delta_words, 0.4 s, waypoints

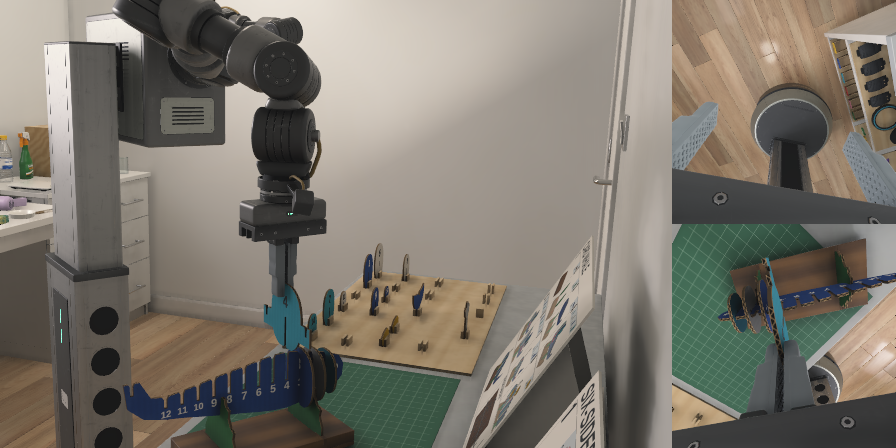R -66 289 983, 0 100 0, -83 0 -56, 3. L -132 183 2066, 0 100 0, 59 0 -81, 110. Base. Camera 515, 1 20 98, 100 -3 0

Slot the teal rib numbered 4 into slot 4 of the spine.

R right 1 down 40 close 3 L right 0 B500500500
